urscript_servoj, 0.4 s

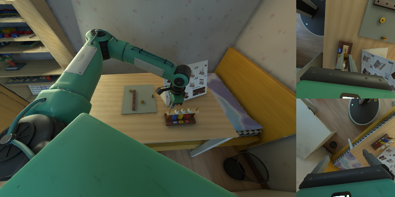R joints 7 113 20 120 -56 100 -144, 375 -419 463, 0 0 -100, 0 100 0, 110. L joints 97 28 -102 116 91 -80 28, 474 61 193, 0 1 -100, 85 53 0, 14. Torso joints 673. Base. Head 27 51. Camera 123 32 659, 56 29 -78, 45 -89 0
servoj([0.1259, 1.9677, 0.3497, 2.0970, -0.9798, 1.7512, -2.5144]) # right
rq_move(0) # right
servoj([1.6882, 0.4957, -1.7863, 2.0198, 1.5937, -1.3891, 0.4955]) # left
rq_move(223) # left
set_torso([0.673])
set_base([0.000, 0.000, 0.0000])
set_head([0.4697, 0.8886])

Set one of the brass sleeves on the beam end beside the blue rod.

servoj([1.6793, 0.4894, -1.7897, 2.0154, 1.5814, -1.3810, 0.5001]) # left
rq_move(255) # left
set_base([0.000, 0.000, -0.0003])
set_head([0.4668, 0.8885])
